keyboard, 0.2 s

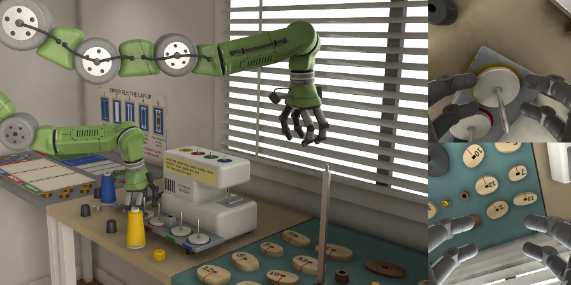R 228 274 1246, 7 99 7, -40 -4 92, 54, tips 18 -35 135, 18 35 134, -18 35 135, -18 -35 135. L -211 555 1479, 15 98 14, 28 -17 94, 49, tips 19 33 131, 18 -32 131, -18 -32 131, -18 32 132. Base. Camera 606, 0 22 98, 100 -1 0

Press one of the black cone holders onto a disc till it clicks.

L> a1 r11 z5 thumb 0 1 1 index 0 -1 1 middle 0 -1 1
